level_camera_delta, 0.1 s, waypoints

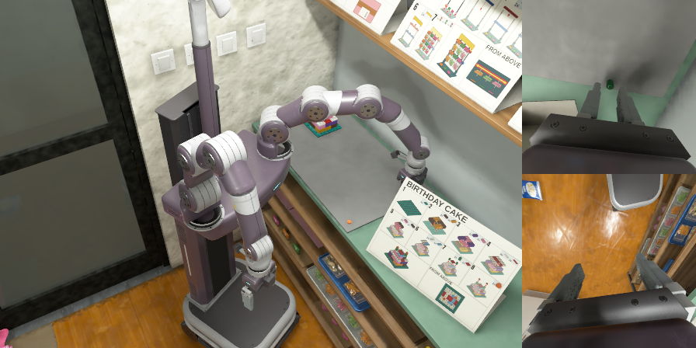R -25 1266 786, 0 100 0, 60 0 80, 94. L 522 1350 1260, -1 100 1, 88 0 47, 31. Base. Camera 2231, -1 70 71, 100 2 0

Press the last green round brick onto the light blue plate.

R500500500500500500500 L501503499499500499500 B500500500
